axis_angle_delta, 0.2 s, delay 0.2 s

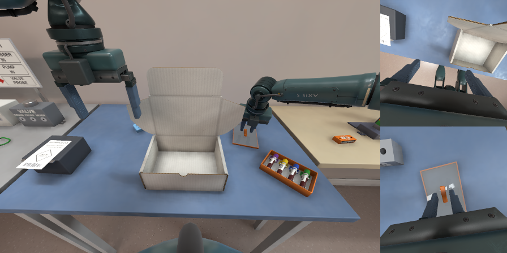R 579 -242 890, 29 -9 -95, -29 -96 0, 28. L 377 178 1094, 0 0 -100, 0 -100 0, 110. Base. Head 0 37. Camera 116 0 1252, 80 0 -60, 0 -100 0

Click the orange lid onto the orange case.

right position: 0.2 0.0 -1.3; rotation: 0.05 0.09 0.99 0.5
left position: 0.0 0.0 0.0
base: 0.0 0.0 0.0
